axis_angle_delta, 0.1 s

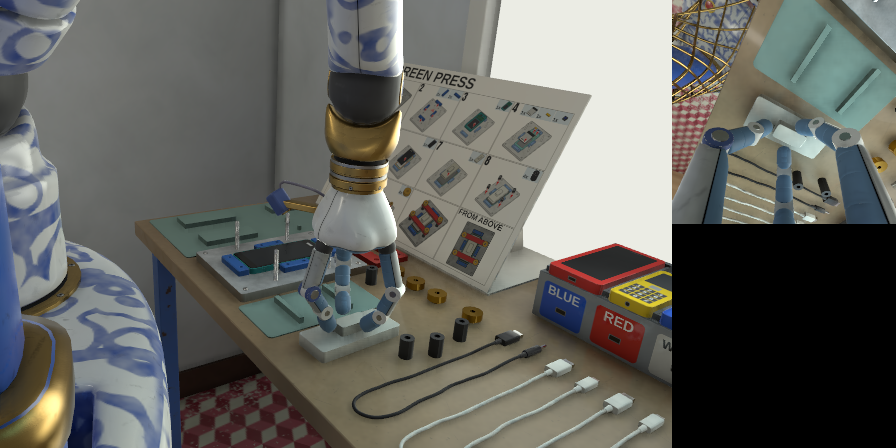R 104 -345 34, 1 0 -100, 31 -95 0, 32, tips 0 -24 147, 20 12 147, -21 12 147. Base. Camera -441 -117 359, 88 -33 -35, -33 -94 6

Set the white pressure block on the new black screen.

position: 0.0 0.0 -0.7; rotation: -0.25 0.36 -0.90 0.1; gripper: 3.2; thumb: 0.0 0.0 -0.1; index: 0.1 0.0 0.0; middle: 0.0 0.1 0.0
